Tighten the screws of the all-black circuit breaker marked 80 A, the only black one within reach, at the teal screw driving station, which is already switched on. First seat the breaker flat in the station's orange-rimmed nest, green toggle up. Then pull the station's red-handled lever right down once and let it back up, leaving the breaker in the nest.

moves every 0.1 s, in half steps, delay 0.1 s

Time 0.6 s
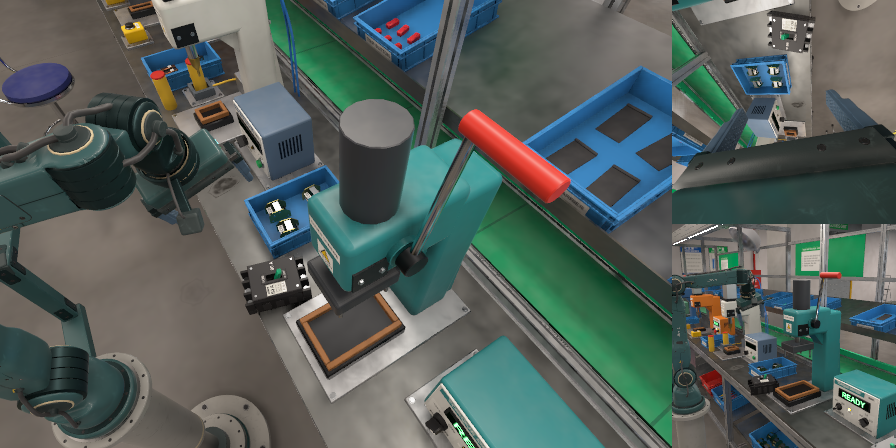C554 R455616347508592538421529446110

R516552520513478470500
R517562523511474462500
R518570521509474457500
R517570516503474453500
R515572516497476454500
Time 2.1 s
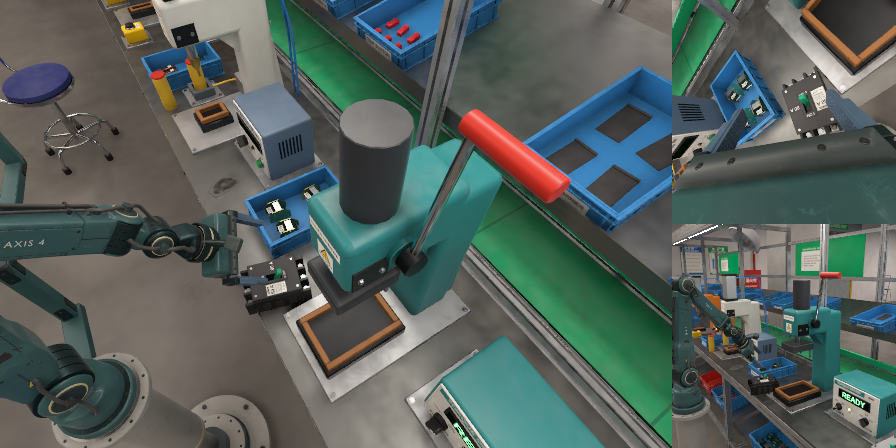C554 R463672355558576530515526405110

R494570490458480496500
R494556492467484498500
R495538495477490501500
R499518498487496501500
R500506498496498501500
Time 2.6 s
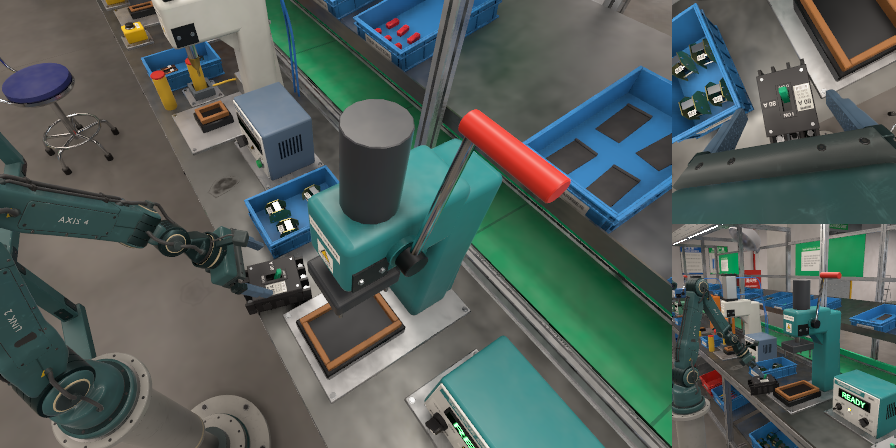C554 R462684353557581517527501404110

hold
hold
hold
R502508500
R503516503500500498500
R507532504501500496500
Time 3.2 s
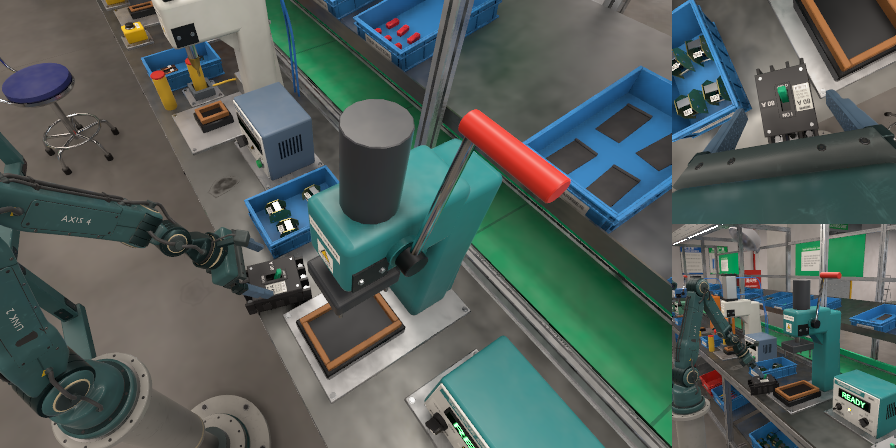C554 R462685353557581516528500404110

R511544505501500494500
R509550504
R501550502
R500550500
R500546500
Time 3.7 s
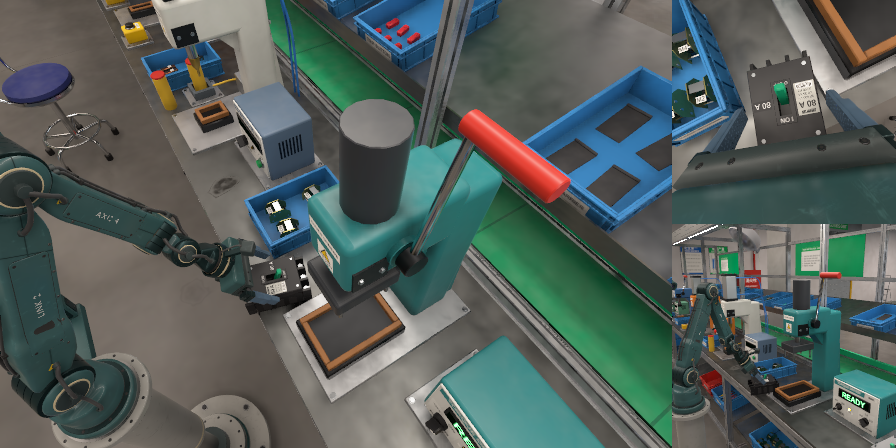C554 R464696354559579517528500404110

R500532500
R500518500500500500460
R500508500500500500460
R500506500500500500460
hold
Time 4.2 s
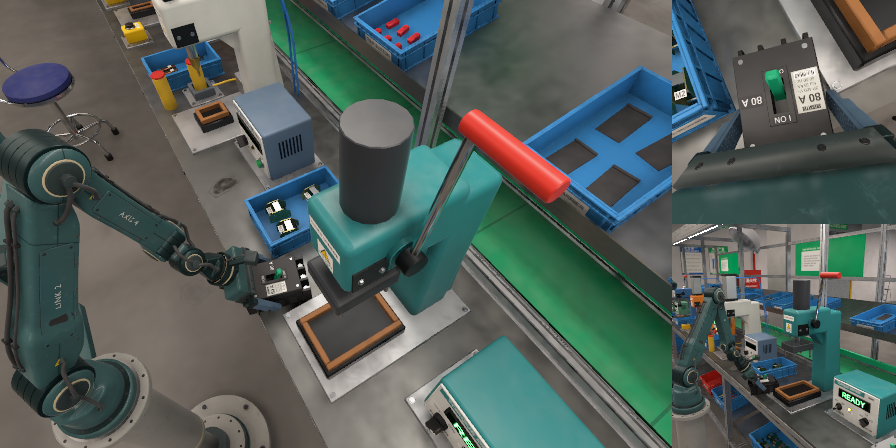C554 R464703354559579517528500404110

R500502500500500500460
R500502502502500500490
R500502502502500500490
R500502502502500500490
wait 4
R500494502
R500484502
R500464500
R505440495
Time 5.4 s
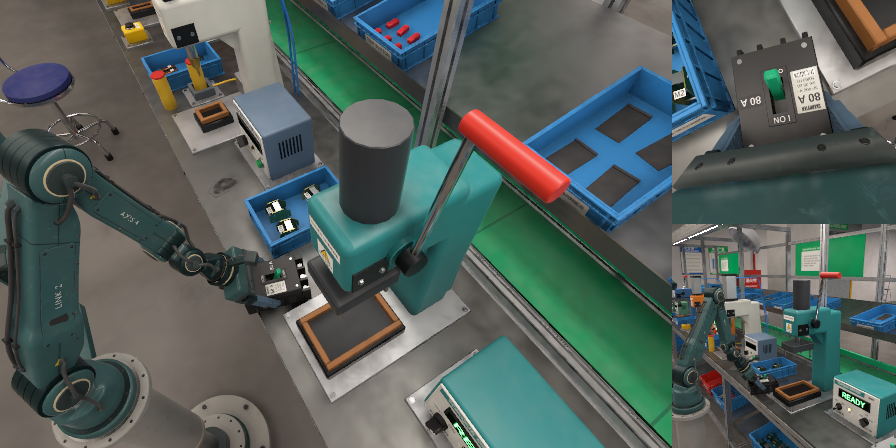C554 R464702354558580517528500404092

R511422490501498496500
R517408481501496496500
R537422466501492496500
R558448448501486496500
R574474440501484496500
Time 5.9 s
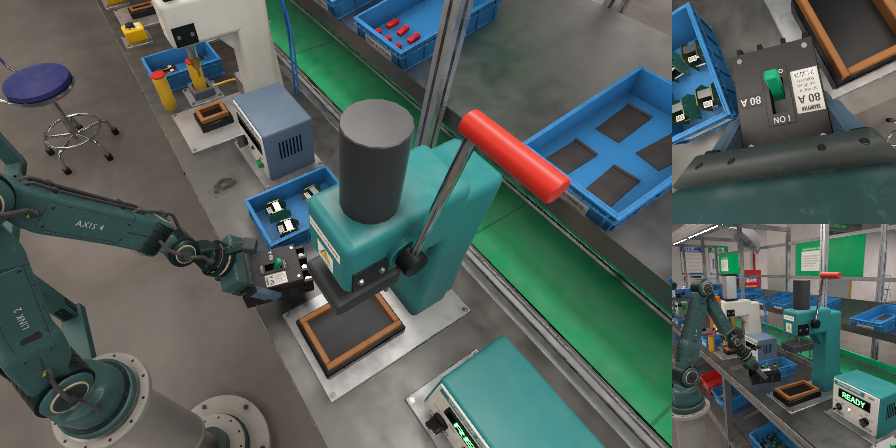C554 R468686350558579519531500405092

R579484439501484494500
R579494439501484494500
R580496435501484496500
R577494437501484496500
R573494440501486496500
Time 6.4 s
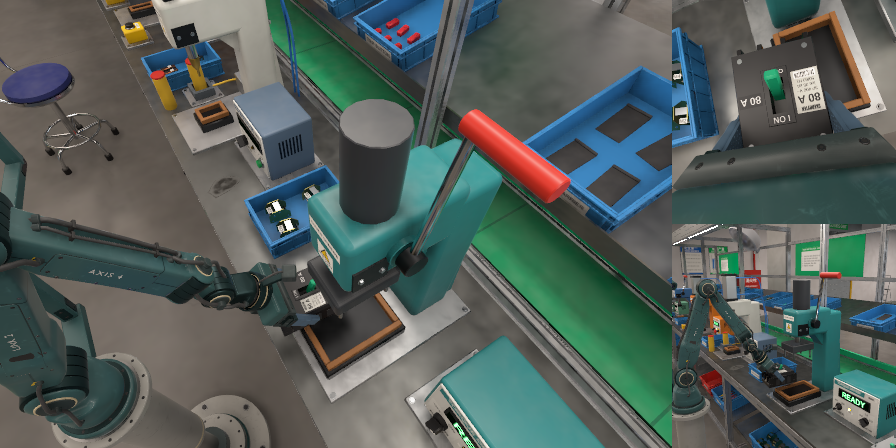C554 R490684333555578529546501411092

R557494454501490496500
R536494472501494496500
R516494485
hold
hold
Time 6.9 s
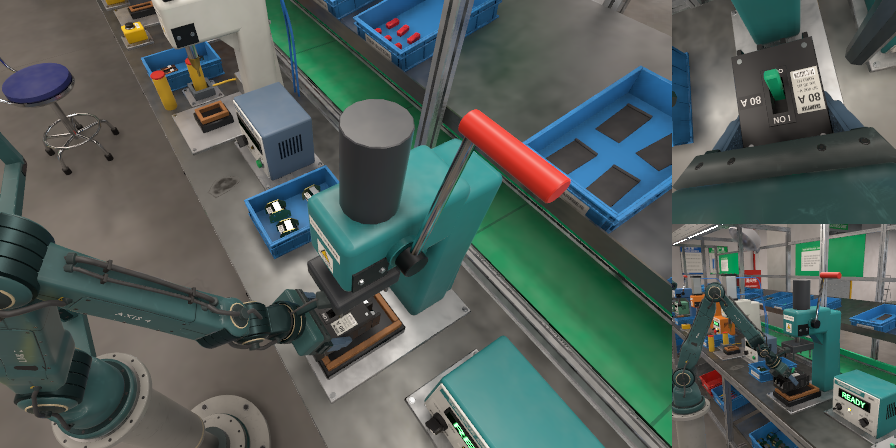C554 R501684324554577533552500415092

R500494502503500497500
hold
hold
R505496503
R514500510500500500500
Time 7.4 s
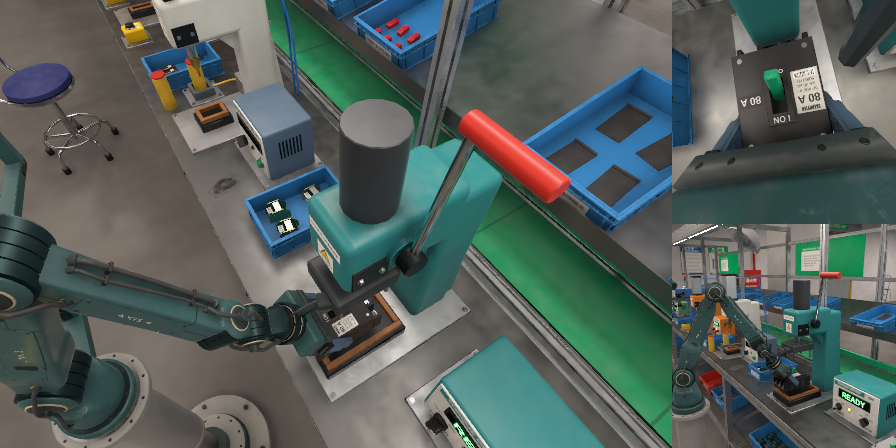C554 R501684325555577534552500415092

R527504517
R532508520500500500500
R525518514498500500500
R513524507
R501526502500500500500
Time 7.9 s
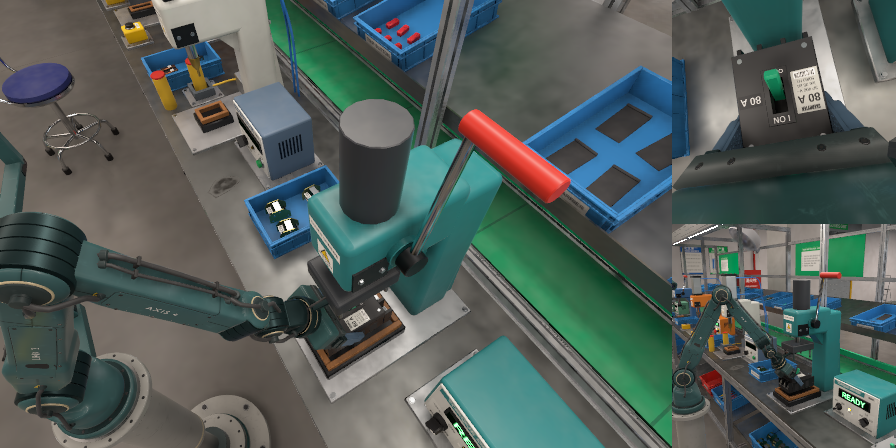C554 R507687328554578533552500415092

R500522498
R499516498
R499508498
R498500500
hold
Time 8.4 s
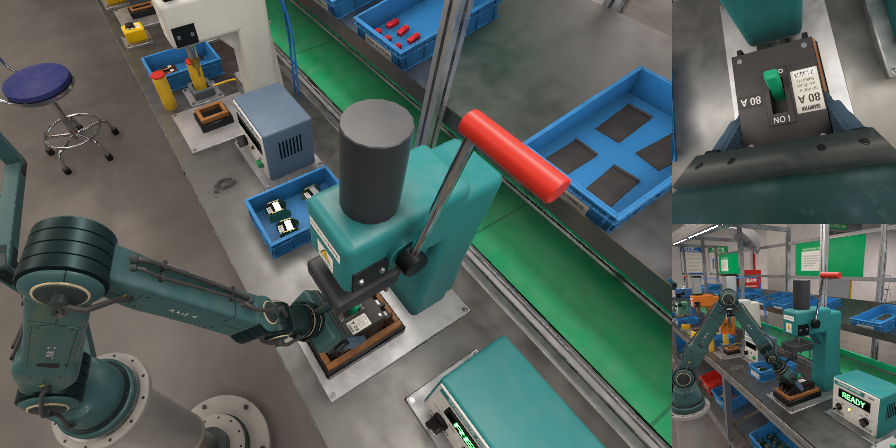C554 R508693329553578532552500415092

hold
R500504500500500500518
hold
hold
hold
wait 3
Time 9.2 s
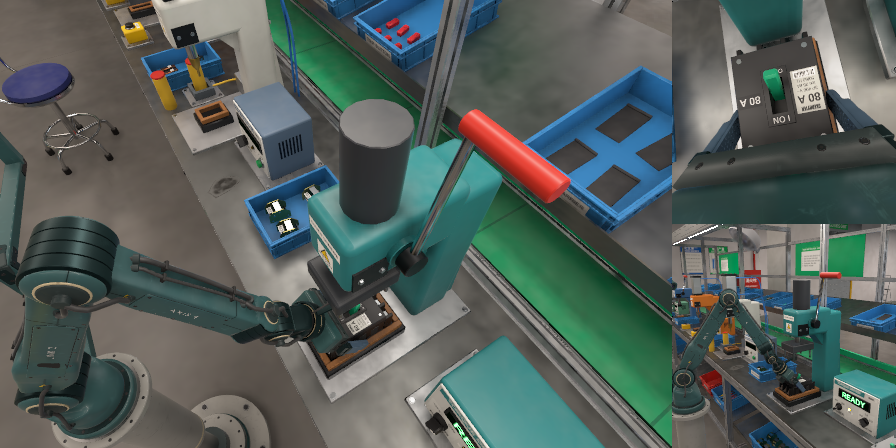C554 R508694329553578532552500415110

hold
R493492496
R483482492
R471464483503500497500
R459450475503498495500
R452436468502498492500
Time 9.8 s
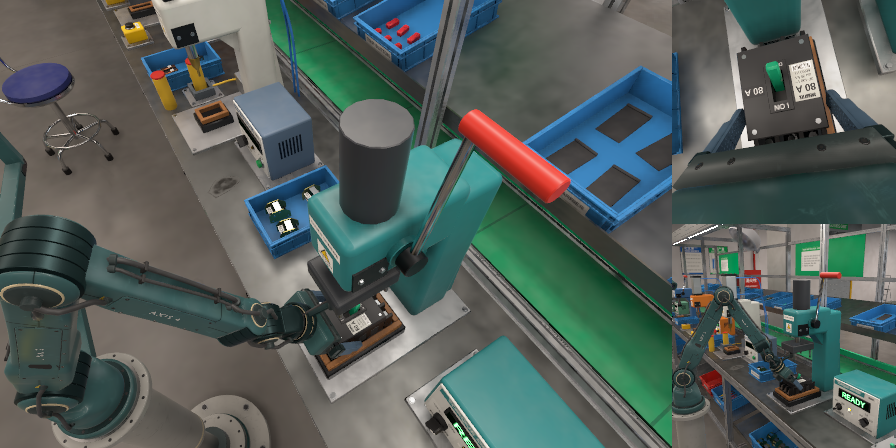C554 R503689326554577533552500415110

R456428462499496489500
R468412453492488484500
R482398446482480479495
R494388441475474475500
R504384443472472472491
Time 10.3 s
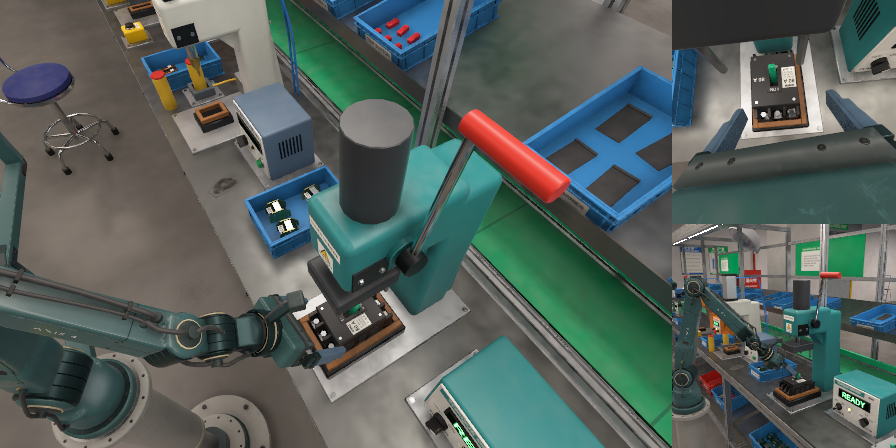C554 R495666315561572534560486421110

R511380447468472472500
R514376452466474469493
R516374461466476469500
R520370470466476469495
R526370480464476471500
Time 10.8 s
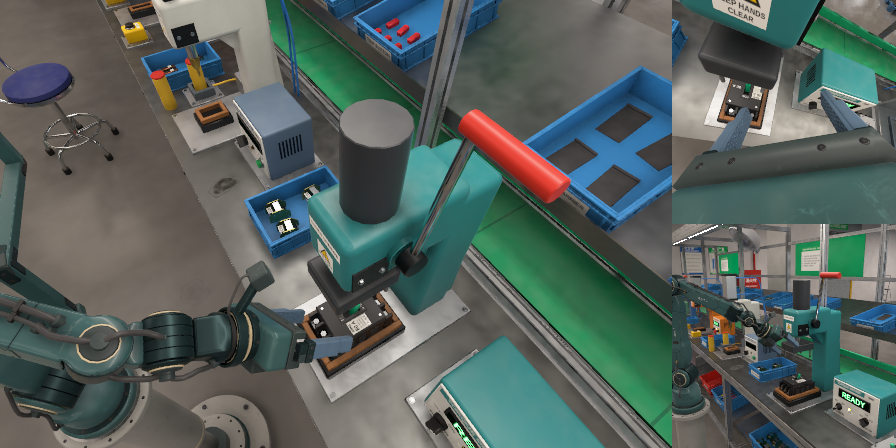C554 R498635302571563530568449446092

R528370488464478471494
R530370497464480471500
R534370504464482469494
R536368513464482469500
R539372518466484471495
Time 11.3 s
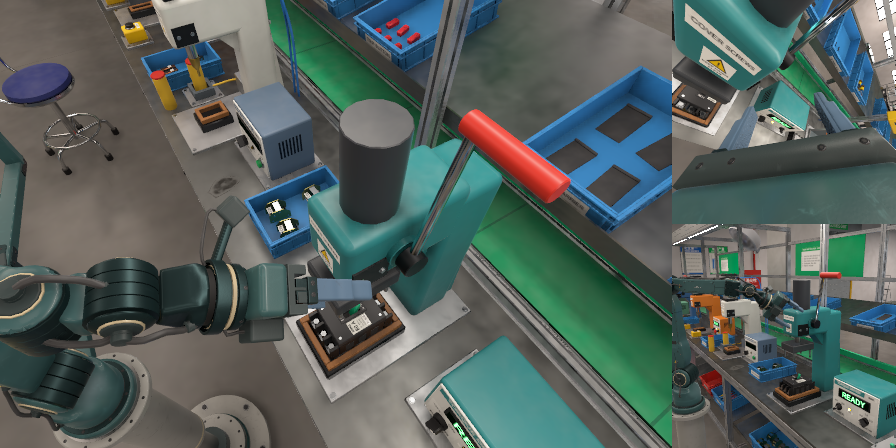C554 R505601301582552525557420480080

R542374521466486471500
R549382520468490472497
R559390521471492474500
R570400523477494476500
R579418523484496480500
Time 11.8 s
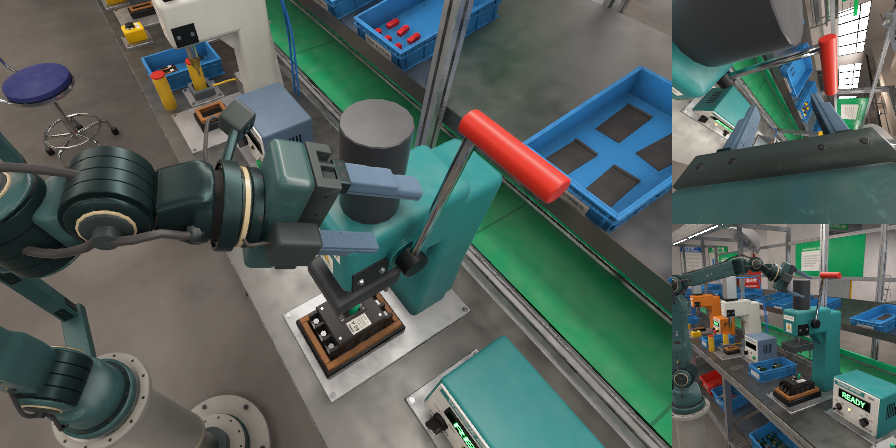C554 R518570306590538521537408510072

R577440521492498484500
R564462516497498489500
R543478509500500492497
R519490505501500496497
R508498502500500498500
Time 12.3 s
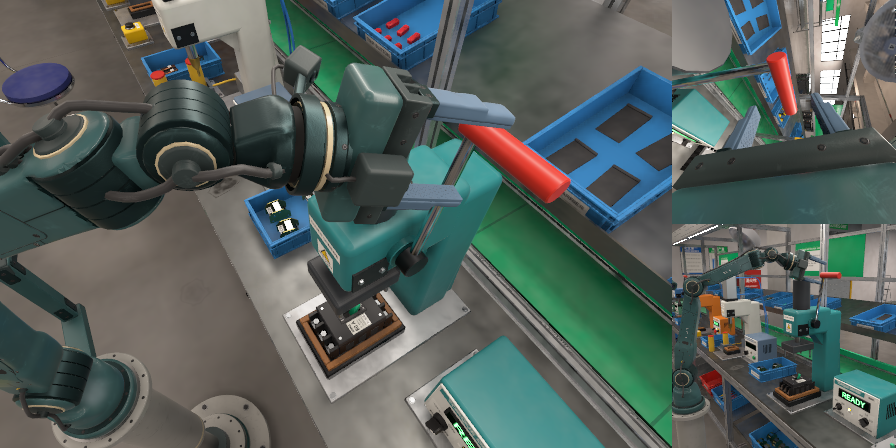C554 R533558310593530521527405516070

hold
hold
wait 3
R508504502
R521506505
R543512510
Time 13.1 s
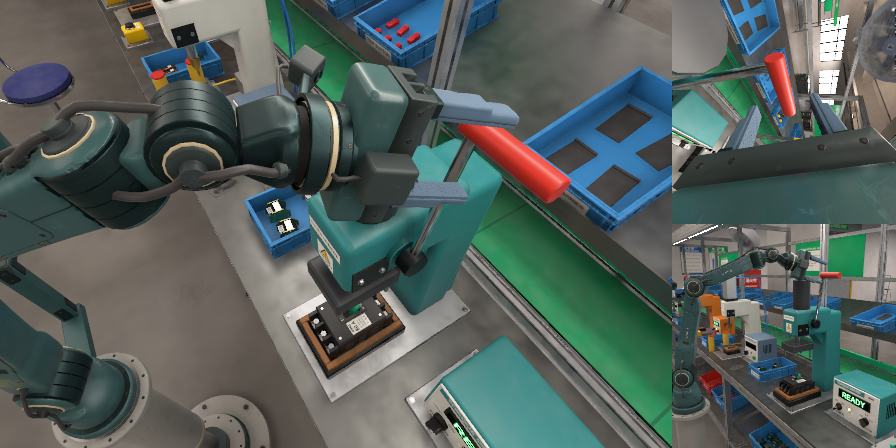C554 R534558311593529521526405516069

R557518512
R565522514
R565520514500500500460
R550514512500500500460
R533510508500500500460
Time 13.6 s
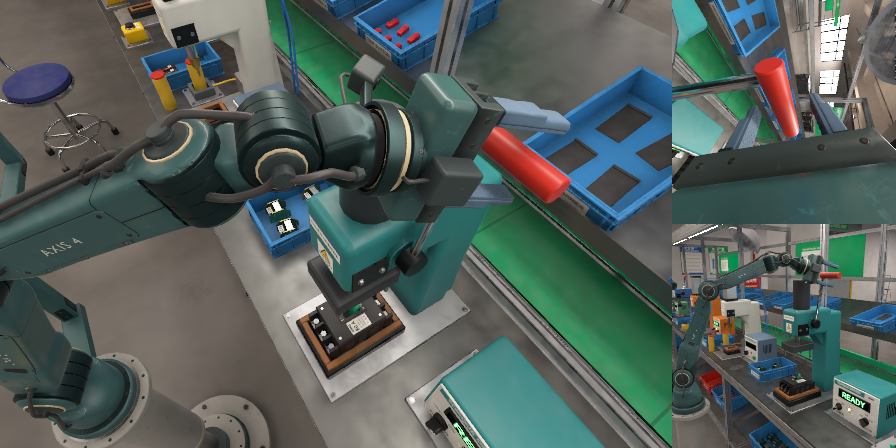C554 R548563314593530521527405516069

R514504503500500498460
R506504501500500500461
hold
hold
hold
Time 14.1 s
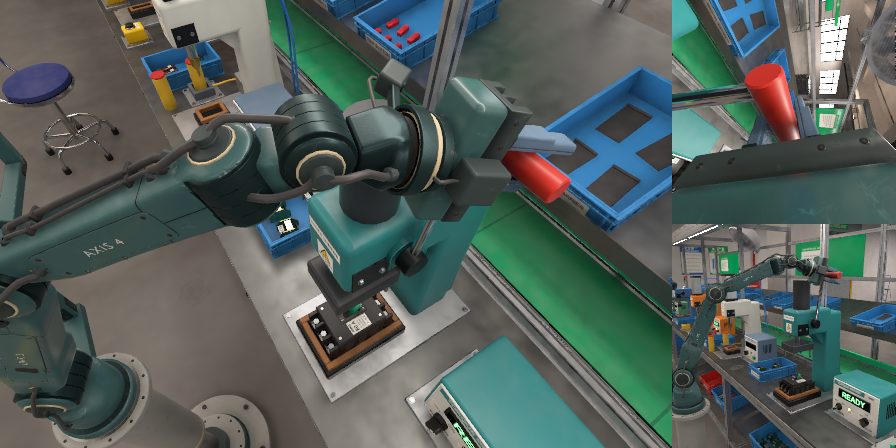C554 R552564315593530521527405516029

hold
hold
R484498490498500501500
R466498477497500505500
R436498460493500511500
R412504446490500516500
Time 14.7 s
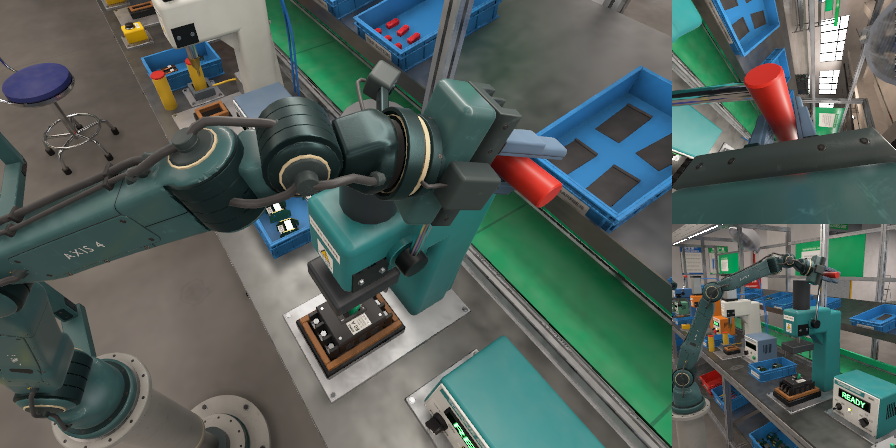C554 R549563312593530521527405517025

R400514438489500518500
R398524438489500518500
R402536439489500518500
R404546439489502518500
R409558443489502518500
